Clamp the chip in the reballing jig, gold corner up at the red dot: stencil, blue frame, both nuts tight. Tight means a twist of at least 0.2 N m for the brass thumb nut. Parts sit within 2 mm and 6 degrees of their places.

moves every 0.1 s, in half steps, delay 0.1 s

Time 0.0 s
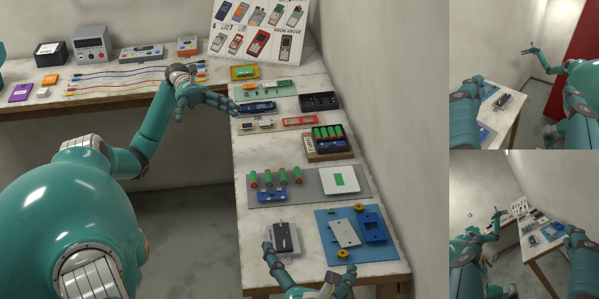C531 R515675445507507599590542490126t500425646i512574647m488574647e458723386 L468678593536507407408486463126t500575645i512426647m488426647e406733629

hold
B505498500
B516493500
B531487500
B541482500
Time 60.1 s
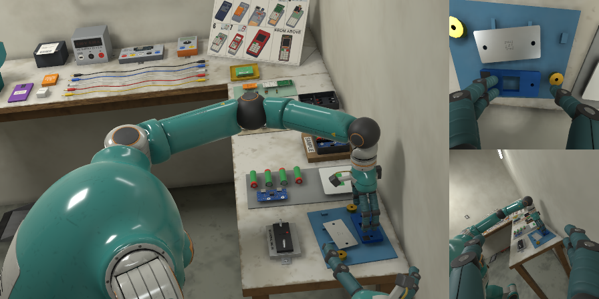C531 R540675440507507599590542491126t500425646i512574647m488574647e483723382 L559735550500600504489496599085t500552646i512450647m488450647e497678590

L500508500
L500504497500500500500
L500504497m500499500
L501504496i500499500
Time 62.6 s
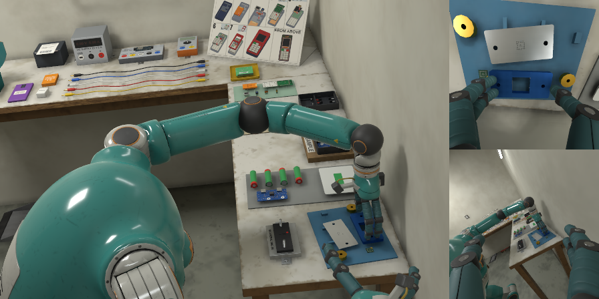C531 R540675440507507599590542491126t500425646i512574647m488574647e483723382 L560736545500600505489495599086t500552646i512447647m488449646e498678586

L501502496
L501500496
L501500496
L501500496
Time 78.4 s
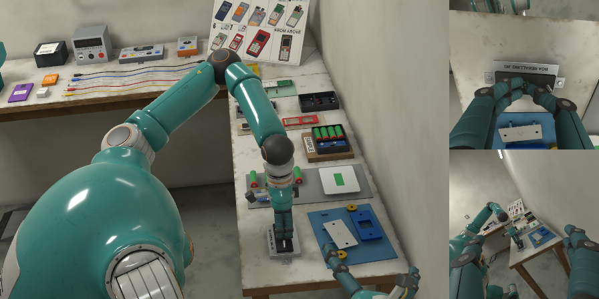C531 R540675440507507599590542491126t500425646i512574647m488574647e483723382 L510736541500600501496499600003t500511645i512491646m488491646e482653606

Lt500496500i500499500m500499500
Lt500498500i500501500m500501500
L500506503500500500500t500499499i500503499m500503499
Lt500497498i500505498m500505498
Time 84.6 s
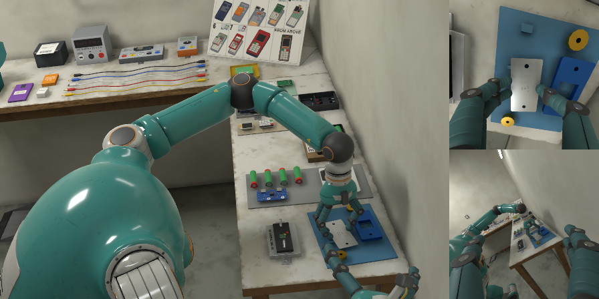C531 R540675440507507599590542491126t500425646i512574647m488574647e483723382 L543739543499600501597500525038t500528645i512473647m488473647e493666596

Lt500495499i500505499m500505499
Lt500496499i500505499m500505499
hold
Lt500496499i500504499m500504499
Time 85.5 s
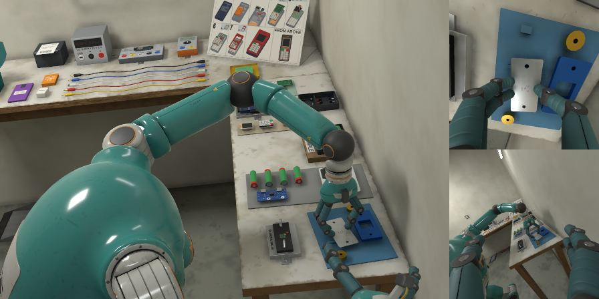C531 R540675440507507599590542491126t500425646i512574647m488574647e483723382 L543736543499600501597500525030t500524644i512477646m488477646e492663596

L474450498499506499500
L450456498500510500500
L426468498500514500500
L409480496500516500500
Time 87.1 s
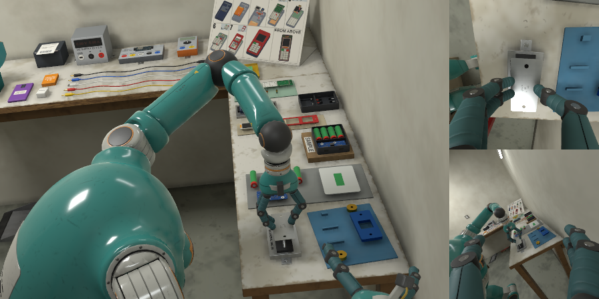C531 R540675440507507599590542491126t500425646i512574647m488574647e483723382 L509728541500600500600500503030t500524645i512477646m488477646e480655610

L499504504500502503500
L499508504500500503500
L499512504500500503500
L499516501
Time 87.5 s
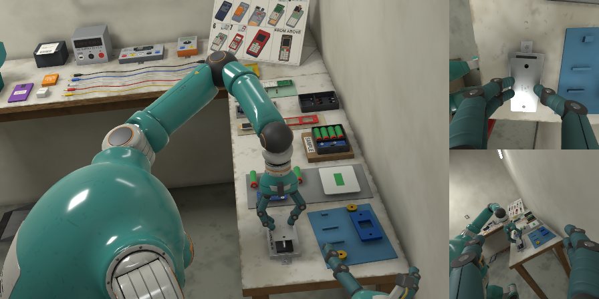C531 R540675440507507599590542490126t500425646i512574647m488574647e483723382 L509729542498600500600502502030t500524645i512477646m488477646e480655610

L500520500
L500520500
L500520500
L500518500
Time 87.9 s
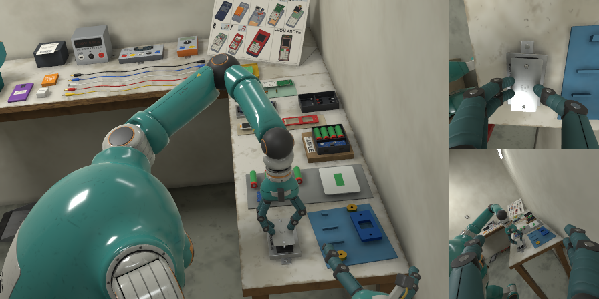C531 R540675440507507599590542490126t500425646i512574647m488574647e483723382 L509734542498600500600502502030t500524645i512477646m488477646e481658610

L500514500
L500510500
L500506500
hold
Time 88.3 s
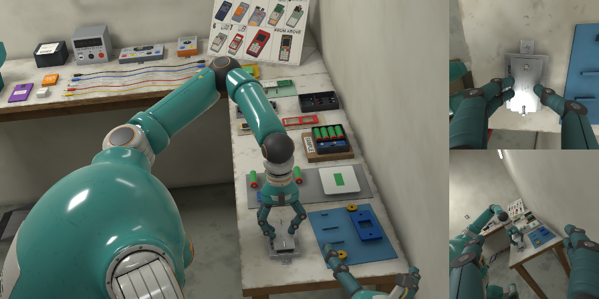C531 R540675440507507599590542490126t500425646i512574647m488574647e483723382 L509736542498600500600502502030t500524645i512477646m488477646e482659610

hold
Li500506498
Lt500498499i500501499m500500499
Lt500508500i500491500m500491500
Lt500515501i500485501m500485501
L500492500t500516501i500484501m500484501
L500484500i500490500m500490500
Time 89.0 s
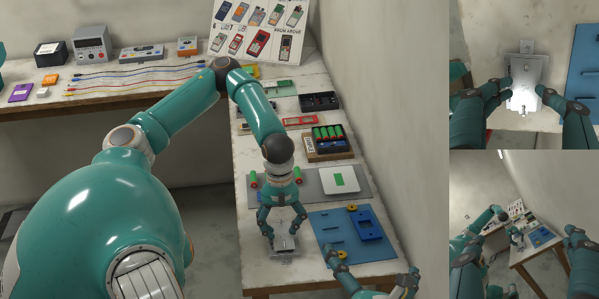C531 R540675440507507599590542491126t500425646i512574647m488574647e483723382 L509736542498600500600502502041t500529645i512471646m488471646e482659610

L500474500
L500470500
L503472500
L510478501
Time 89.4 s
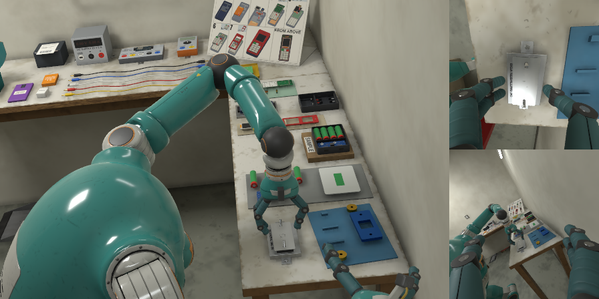C531 R540675440507507599590542491126t500425646i512574647m488574647e483723382 L509731542498600500600502502061t500540645i512461647m488461646e481657610

L524488503500498500500
L544496505500496500500
L570502506501496499500e517504481
L591502507500496497500e524508473
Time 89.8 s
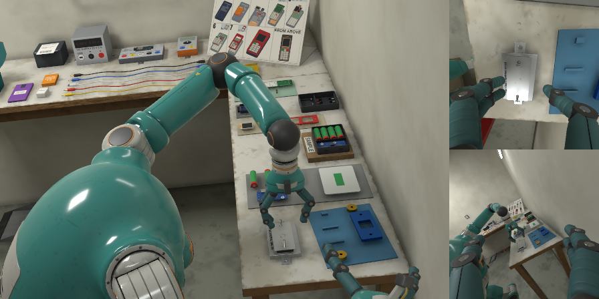C531 R540675440507507599590542490126t500425646i512574647m488574647e483723382 L514728543498600500600502504062t500540645i512461646m488461646e481657609

L604500507500496497500e531510463
L611502508500494497500
L612510510
L608516509500496497500
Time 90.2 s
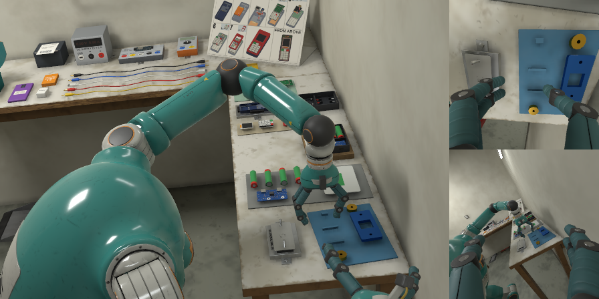C531 R540675440507507599590542490126t500425646i512574647m488574647e483723382 L536729545499600500600501507062t500540645i512461646m488461646e488659601

L595518508500494497500
L578518506
L553512504500496497500
L533506503
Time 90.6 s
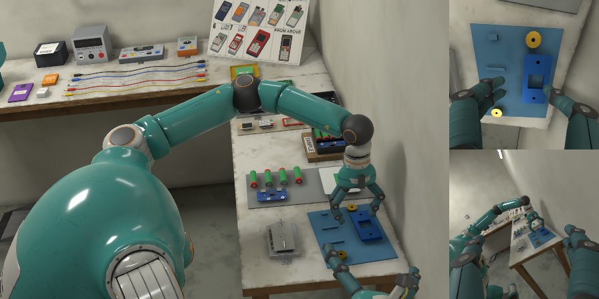C531 R540675440507507599590542490126t500425646i512574647m488574647e483723382 L556732546499600500599501511062t500540645i512461646m488461646e496666590

hold
L503500500
hold
hold
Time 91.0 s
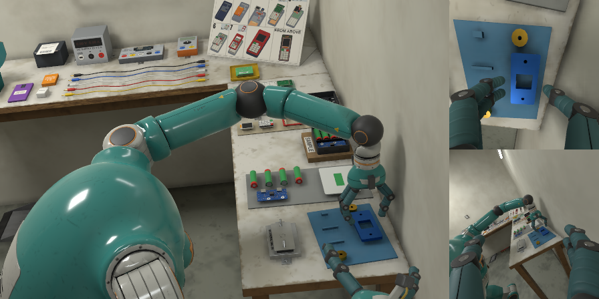C531 R540675440507507599590542490126t500425646i512574647m488574647e483723382 L560733546499600500599501512062t500540645i512461646m488461646e497668587

L501504499501500499500
L501508499503500500500
L500516497503500500500
L500522500
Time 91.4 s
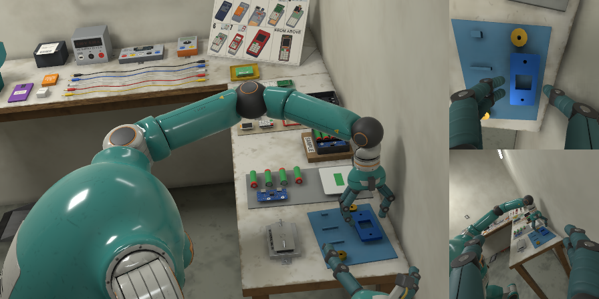C531 R540675440507507599590542490126t500425646i512574647m488574647e483723382 L561734546500600501599500512062t500540645i512461646m488461646e497668586

L500526500
L500524500
L499518499
L499512499
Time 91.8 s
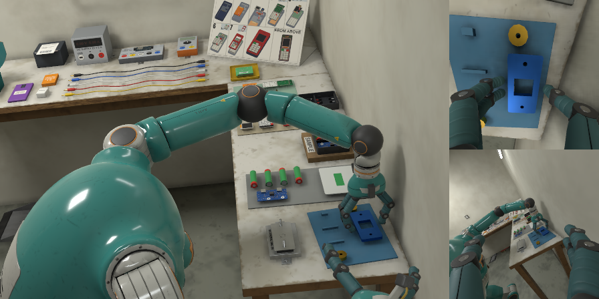C531 R540675440507507599590542490126t500425646i512574647m488574647e483723382 L560740546500600501599500512062t500540645i512461646m488461646e498671586

L500506500
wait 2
Lt500496500i500504500m500504500
Lt500495500i500505500m500505500
Lt500495500i500505500
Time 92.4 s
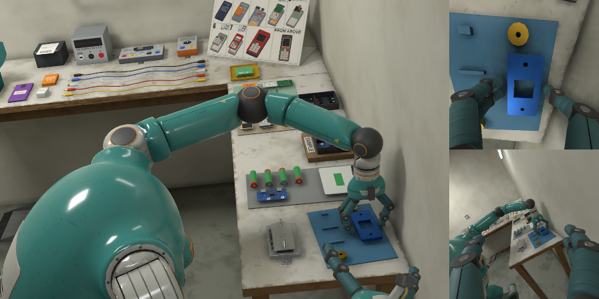C531 R540675440507507599590542491126t500425646i512574647m488574647e483723382 L560740546500600501599500512059t500539645i512462646m488462646e498671586

Lt500495500i500505500m500505500
Lt500495500i500505500m500505500
Lt500495500i500505500m500505500
Lt500499500i500501500m500501500
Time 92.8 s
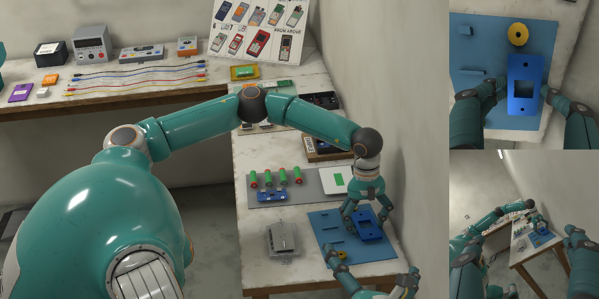C531 R540675440507507599590542491126t500425646i512574647m488574647e483723382 L560740546500600501599500512049t500534645i512467647m488467646e498671586

Lt500491498i500506499m500506499
Lt500483495i500512497m500512497
Lt500477493i500517496m500517496
hold
Lt500478494i500518496m500518496
L500498500
L500492500
L500484500
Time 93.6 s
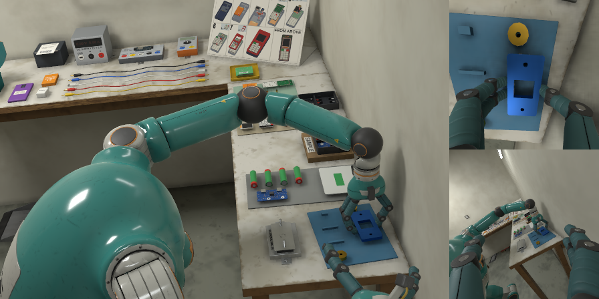C531 R540675440507507599590542490126t500425646i512574647m488574647e483723382 L560740546500600501599500512046t500531645i512468646m488468646e498671586

L500472500
L499462499
L489454498500502500500
L474454496
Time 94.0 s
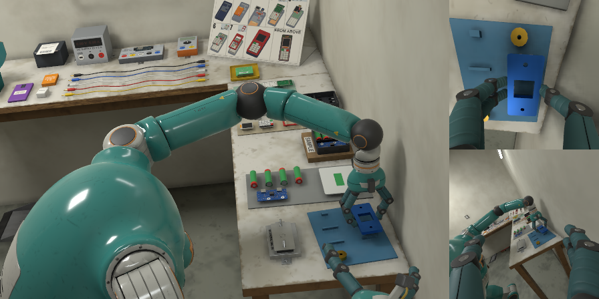C531 R540675440507507599590542491126t500425646i512574647m488574647e483723382 L560734546500600501599500512046t500531645i512468646m488468646e497668586

L453460495500502500500
L433470494499504501500
L413482489499504501500e468464547
L399492487499504501500e466472550
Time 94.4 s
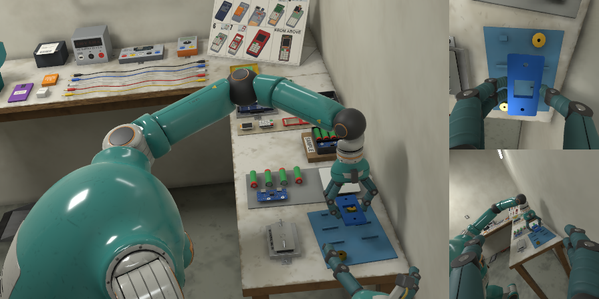C531 R540675440507507599590542491126t500425646i512574647m488574647e483723382 L549726545501600501600499509046t500531645i512468646m488468646e493662593

L390498487500504503500e466478547
L390500487500504503500
L396500487499504501500
L404500487499504501500
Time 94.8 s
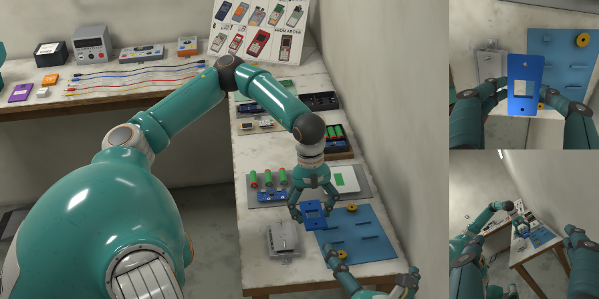C531 R540675440507507599590542491126t500425646i512574647m488574647e483723382 L525725542501600501600499506046t500531645i512468646m488468646e486656603

L423502490499504501500
L444504493499504501500
L467508497
L486514498
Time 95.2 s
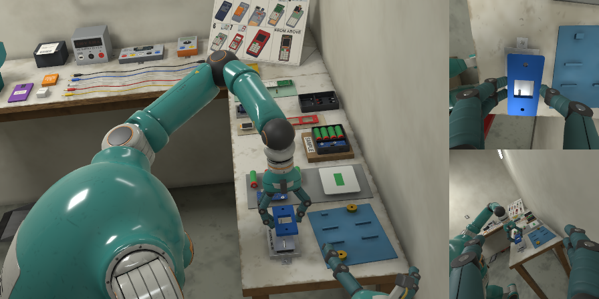C531 R540675440507507599590542491126t500425646i512574647m488574647e483723382 L510726540501600500600499503046t500531645i512468646m488468646e481654609

L496514499500500503500
L499510499
L500506500
hold
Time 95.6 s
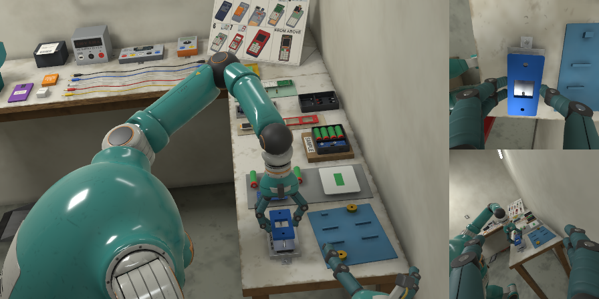C531 R540675440507507599590542491126t500425646i512574647m488574647e483723382 L509729540500600500600500503046t500531645i512468646m488468646e481656609

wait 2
L500502503
L502504504
L500508506
L500512506
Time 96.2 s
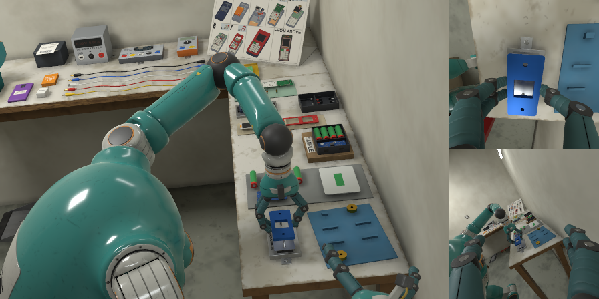C531 R540675440507507599590542490126t500425646i512574647m488574647e483723382 L509730541500600500600500503046t500531645i512468646m488468646e481657609

L502516504499500499500e499502501
L501518501
L500518500
L500522500
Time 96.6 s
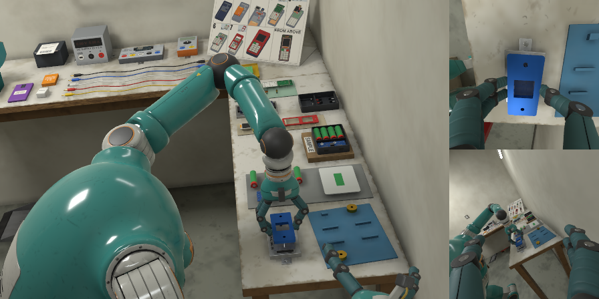C531 R540675440507507599590542491126t500425646i512574647m488574647e483723382 L509733541500600499600500503046t500531645i512468646m488468646e481658610

L500518500
L500514500
L500510500
L500506500
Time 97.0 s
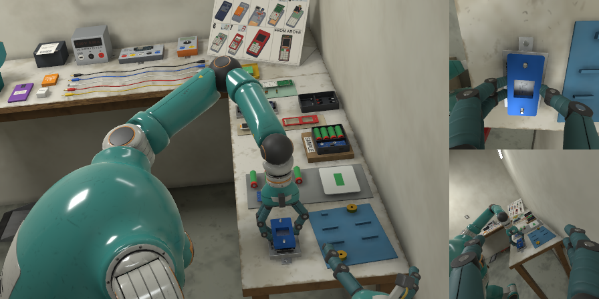C531 R540675440507507599590542491126t500425646i512574647m488574647e483723382 L509737541500600499600500503046t500531645i512468646m488468646e482659610

L500502500
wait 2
Lt500489497i500509498m500509498
Lt500499500i500501500m500501500
Lt500502500i500499500m500498500
L500498500t500503500i500497500m500497500
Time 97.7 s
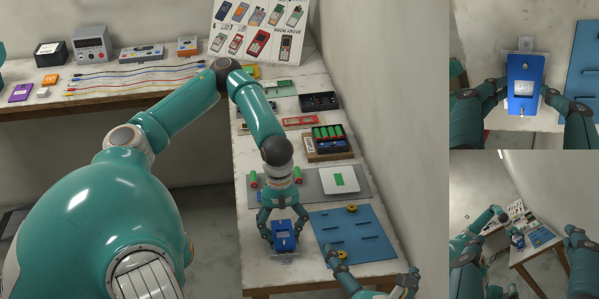C531 R540675440507507599590542490126t500425646i512574647m488574647e483723382 L509738541500600500600500503049t500533645i512467647m488467646e482660609

L500490500t500503500i500496500m500496500
L500482500t500503500
L500472500m500498500
L500468500t500502500
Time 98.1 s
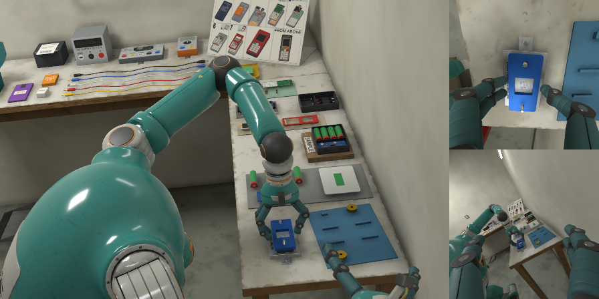C531 R540675440507507599590542491126t500425646i512574647m488574647e483723382 L509735541500600499600500503055t500536645i512464646m488464646e482659610

L501470501500498500500
L506474503500492500500
L519484509501470501500
L536496519501448501500e497492500
